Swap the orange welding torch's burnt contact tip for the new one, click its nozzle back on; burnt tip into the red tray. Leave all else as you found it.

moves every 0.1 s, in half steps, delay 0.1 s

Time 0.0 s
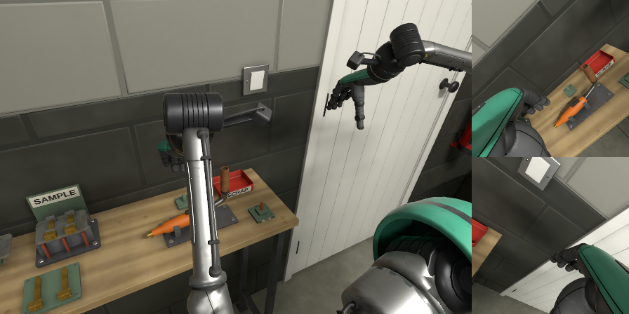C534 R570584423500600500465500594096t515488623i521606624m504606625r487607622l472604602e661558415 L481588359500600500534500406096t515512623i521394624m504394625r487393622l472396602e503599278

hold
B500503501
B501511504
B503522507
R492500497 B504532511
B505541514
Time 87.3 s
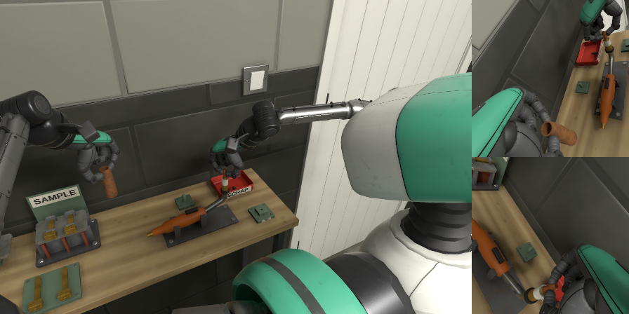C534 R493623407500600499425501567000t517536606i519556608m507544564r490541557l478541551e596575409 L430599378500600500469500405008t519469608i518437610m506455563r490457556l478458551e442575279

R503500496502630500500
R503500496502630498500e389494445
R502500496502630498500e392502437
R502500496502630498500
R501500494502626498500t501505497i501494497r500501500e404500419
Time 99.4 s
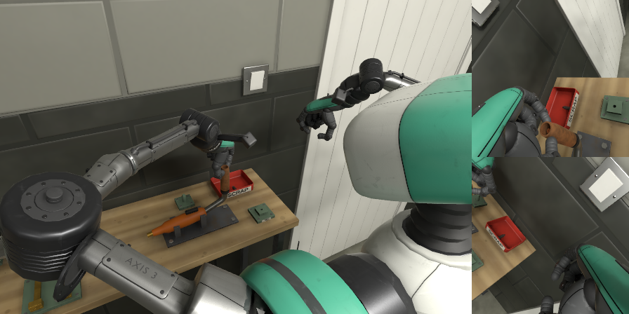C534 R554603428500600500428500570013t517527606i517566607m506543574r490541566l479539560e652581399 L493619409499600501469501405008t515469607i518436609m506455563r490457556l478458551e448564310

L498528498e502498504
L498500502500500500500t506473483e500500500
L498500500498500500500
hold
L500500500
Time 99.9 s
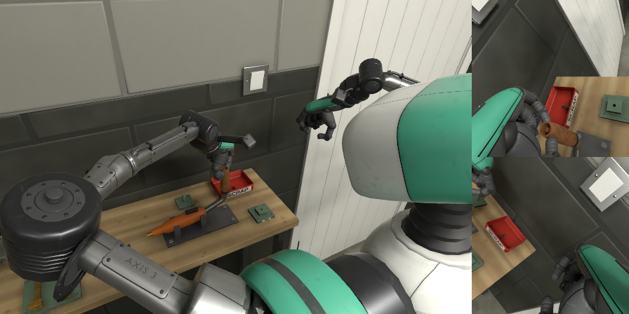C534 R554603428500600500428500570013t517527606i517566607m506543574r490541566l479539560e652581399 L493620409499600501469500405008t516469607i518436609m506455563r490457556l478458551e448565309

hold
R500500500 L500500500
hold
L500496498
L500494498498500500500
L500492498
L500492500500500500500
hold
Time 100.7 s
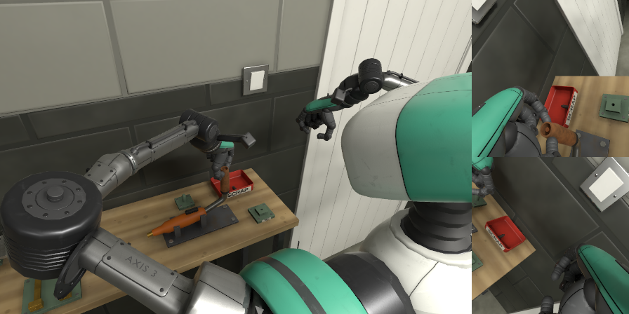C534 R554604429500600500428500570013t517527606i517566607m506543574r490541566l479539560e652581399 L493620408499600500469499405008t516469608i518436609m506455563r490457556l478458551e448564310

hold
L500494500t503482490i503518490
L500496500t500497499i500504499
L502498498t499501500i499499500
L502500498t499502500i498498500
L500502498t500502499i499497499
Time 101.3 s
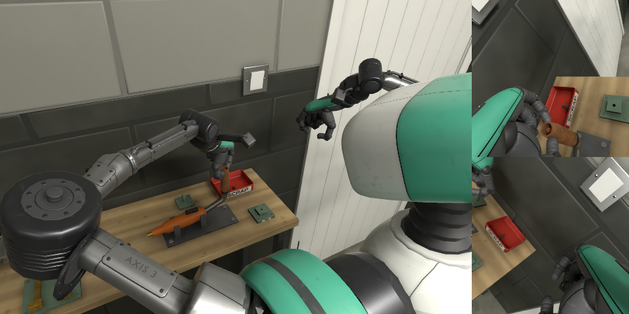C534 R554603428500600500428500570013t517527606i517566607m506543574r490541566l479539560e652581399 L493620409499600500469500405010t516470608i518436610m506455563r490457556l478458551e448564310

L500500498t500500499i500501499
L500484498t499504500i499496500m500500501
L500458500t500509501i499492499m500501505r500501502l500501501
L500428496t500510501i498489499m500502507r500502506l501502505
L503408488t500507500i499493499m500501507r500501505
L503410459t500503498m500500506r500502504l500501503
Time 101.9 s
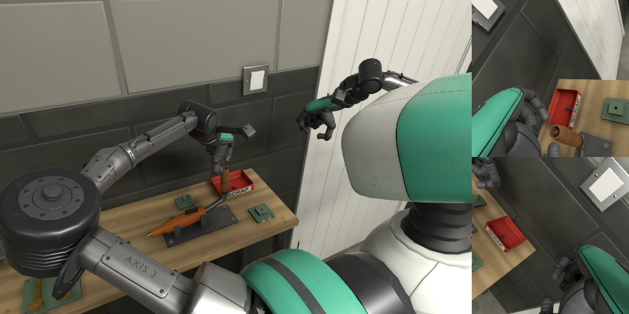C534 R553604428500600500428500570013t517527606i517566607m506543574r490541566l479539560e652581399 L493613408499600500469500405022t516479608i517427608m506456567r490458558l478460553e449562309

L504422429i500500499r500502504l501501503
L503438409498500498500t500500499e483502427
L503448409m500500501r500500502l501500502
L502464429r500499502l500500502
L502478451
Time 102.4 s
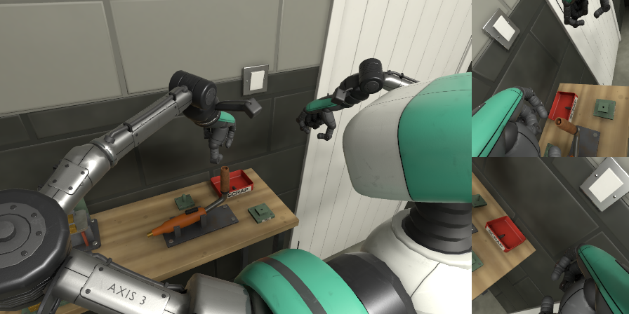C534 R554603428500600500428500570013t517527606i517566607m506543574r490541566l479539560e652580399 L494594392500600500469500405026t516482606i516424607m506457573r490461564l479461558e447559295

L503490475
L501496492
hold
hold
hold
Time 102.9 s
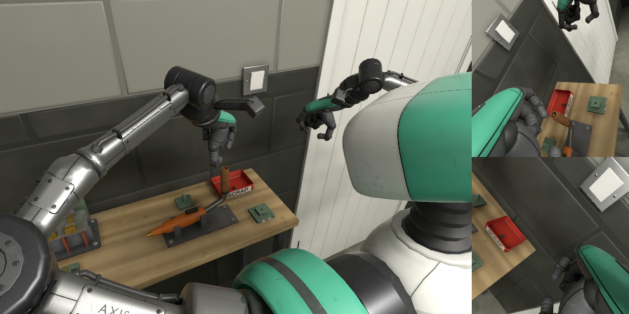C534 R554604428500600500428500570013t517527606i517566607m506543574r490541566l479539560e652580399 L494591385500600499469499405026t516481606i516424607m506457574r490460566l479461559e446560290

hold
hold
hold
hold
hold
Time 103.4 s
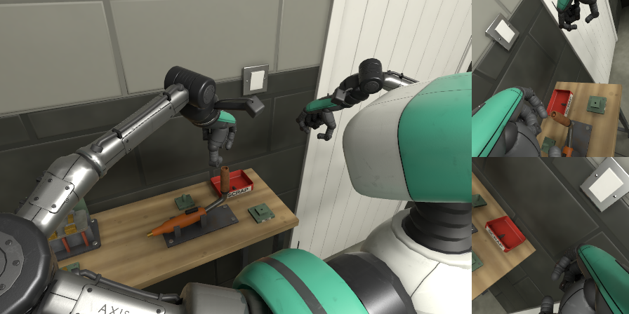C534 R554603428500600500428500570013t517527606i517566607m506543574r490541566l479539560e652580399 L494591385500600499469499405026t516481606i516424607m506457574r490460566l479461559e446560290

hold
hold
hold
hold
hold
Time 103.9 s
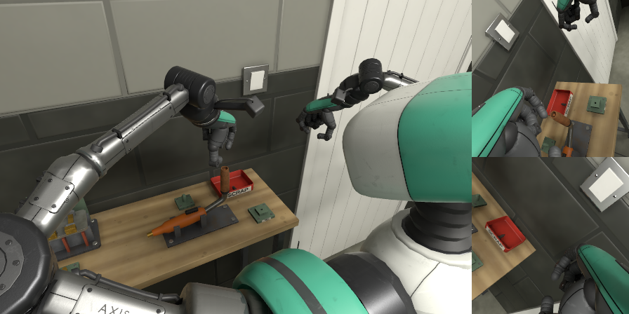C534 R554603428500600500428500570013t517527606i517566607m506543574r490541566l479539560e652580399 L494591385500600499469499405026t516481606i516424607m506457574r490460566l479461559e446560290

done
